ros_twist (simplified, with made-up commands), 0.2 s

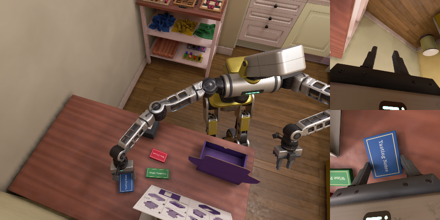R 415 -712 890, 34 0 -94, -1 -100 0, 75. L 476 83 974, 50 -1 -87, 2 100 0, 40. Base. Camera 722 -508 2059, -51 4 -86, 12 99 -3

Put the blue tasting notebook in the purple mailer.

right_twist: {linear: {x: -0.035, y: 0.083, z: 0.131}, angular: {x: -0.03, y: 0.00, z: 0.14}}
right_gripper: {position: 0.072}
left_twist: {linear: {x: 0.000, y: 0.000, z: 0.000}, angular: {x: 0.00, y: 0.00, z: 0.00}}
left_gripper: {position: 0.040}
cmd_vel: {linear: {x: 0.000, y: 0.000}, angular: {z: 0.00}}
